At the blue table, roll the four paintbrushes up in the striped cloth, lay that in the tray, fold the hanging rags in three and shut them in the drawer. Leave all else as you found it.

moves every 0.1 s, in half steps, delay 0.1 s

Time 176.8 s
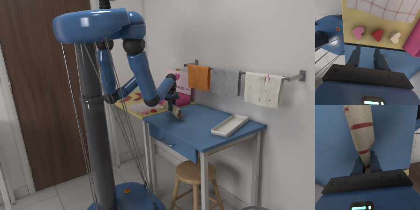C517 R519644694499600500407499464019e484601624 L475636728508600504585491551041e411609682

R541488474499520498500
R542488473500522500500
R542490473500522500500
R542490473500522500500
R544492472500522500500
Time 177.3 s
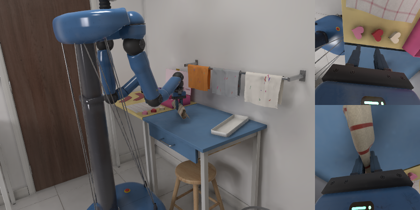C517 R531641687499600500401499483019e488601622 L475636728508600504585491551041e411609682

R544492472500522500500
R545494469499522498500
R546496468499522498500
R546496468500524500500
R548498467500526500500
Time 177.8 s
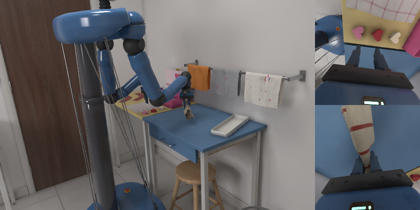C517 R543640679500600500400500503019e492600620 L475636728508600504585491551041e411609682

R550500466500528500500
R552500462500532500500
R554500461500534500500
R554500459499534498500
R556500457499534498500
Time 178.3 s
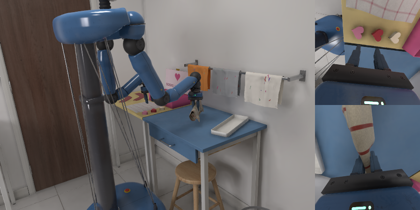C517 R559640668500600500407500536019e500599618 L475636728508600504585491551041e411609682

R556502457500534500492
R554502459500532500500
R551502458500528500500
R550504459500524500500
R549504462499516498500
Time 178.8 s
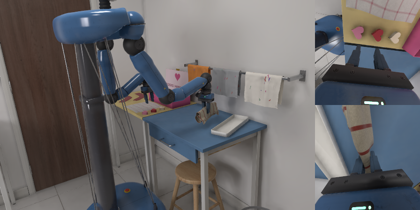C517 R573641658499600501419499559019e506596616 L475636728508600504585491551041e411609682

R545504462499510498500
R540506465
R536510470
R531514471
R531514474
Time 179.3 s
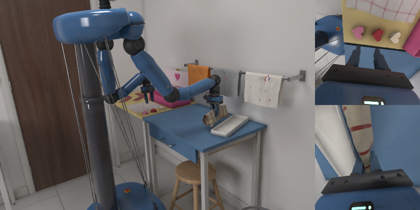C517 R586644647500600500423500564019e514593613 L475636728508600504585491551041e411609682

R518508484
hold
hold
hold
hold
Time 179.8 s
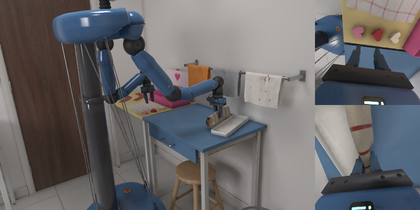C517 R588646646500600500423500564019e515592613 L475636728508600504585491551041e411609682

hold
R512500493
R523500483
R525500480
R525504480
R525504480
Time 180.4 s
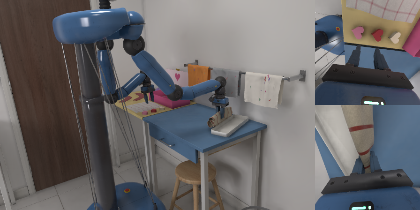C517 R593646642500600500423500564019e519590612 L475636728508600504585491551041e411609682

R524502482
R525506480
R527508478
R525510480
R523512481
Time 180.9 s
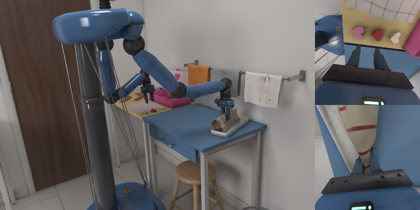C517 R599648637500600500423500564019e524586611 L475636728508600504585491551041e411609682

R522512482
R518512484
R515510486499502498500
R512508490498502497500
R511508491496500493500
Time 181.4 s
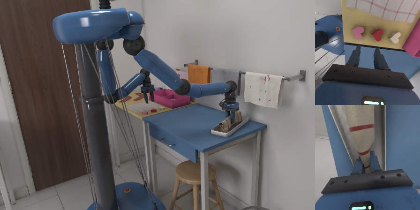C517 R605652632500600500424500564019e529582610 L475636728508600504585491551041e411609682

R511508491495500492500
R509508492492500491500
R507506493491500489500
R504508495490500488500
R502506496490500488500
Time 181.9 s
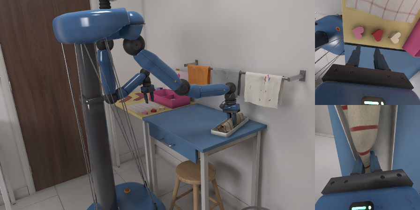C517 R608654630508600494424510564019e528583610 L475636728508600504585491551041e411609682

R502502499
hold
hold
hold
hold
R497500499494500494500
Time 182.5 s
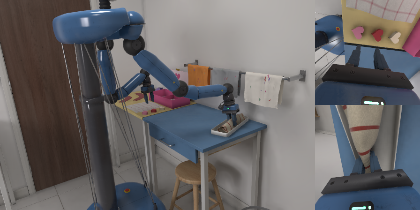C517 R608655630513599489425517564019e526585611 L475636728508600504585491551041e411609682

R497502499488500489500
R498504501489500486500
R498502501489500486500
R497504499487500487500
R498506501487500487500
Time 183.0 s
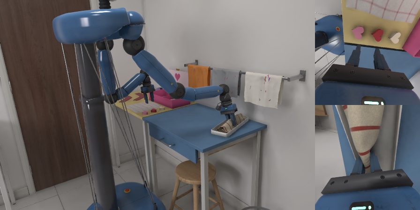C517 R608655630524595480427531561019e520589612 L475636728508600504585491551041e411609682

hold
R499504498
R499504498500500500500
hold
R500504500500500500504
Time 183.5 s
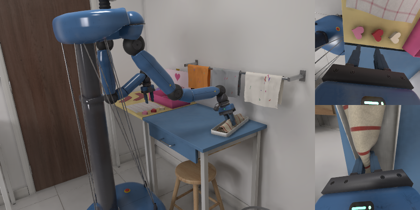C517 R608656630529592475429538559019e518590613 L475636728508600504585491551041e411609682

R500502500
R498502501501500502510
R498502501501500502509
R498500501501500502520
hold
